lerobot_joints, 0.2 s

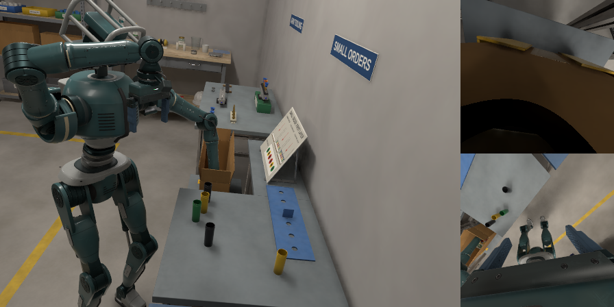R joints 142 27 -110 90 -45 97 -122, 401 -113 1301, 0 0 -100, 0 -100 0, 110. L joints 39 55 -113 64 -98 19 148, 265 457 591, 1 0 -100, -81 -59 -1, 33. Torso joints 462. Base. Camera 1093 -754 1685, -48 76 -44, 81 58 12
{"right_j1.pos": 142.2, "right_j2.pos": 27.5, "right_j3.pos": -110.0, "right_j4.pos": 90.4, "right_j5.pos": -45.0, "right_j6.pos": 97.2, "right_j7.pos": -122.4, "right_grip.pos": 100, "left_j1.pos": 39.0, "left_j2.pos": 55.2, "left_j3.pos": -113.2, "left_j4.pos": 64.3, "left_j5.pos": -97.6, "left_j6.pos": 18.6, "left_j7.pos": 148.1, "left_grip.pos": 30, "t1.pos": 462.0, "forward.pos": 0.0, "left.pos": 0.0, "turn_left.pos": 0.0}

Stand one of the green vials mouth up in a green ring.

{"right_j1.pos": 142.1, "right_j2.pos": 27.5, "right_j3.pos": -110.0, "right_j4.pos": 90.4, "right_j5.pos": -45.0, "right_j6.pos": 97.2, "right_j7.pos": -122.4, "right_grip.pos": 100, "left_j1.pos": 38.9, "left_j2.pos": 55.0, "left_j3.pos": -113.0, "left_j4.pos": 63.8, "left_j5.pos": -96.8, "left_j6.pos": 18.6, "left_j7.pos": 147.2, "left_grip.pos": 41, "t1.pos": 461.9, "forward.pos": 0.0, "left.pos": 0.0, "turn_left.pos": 0.0}
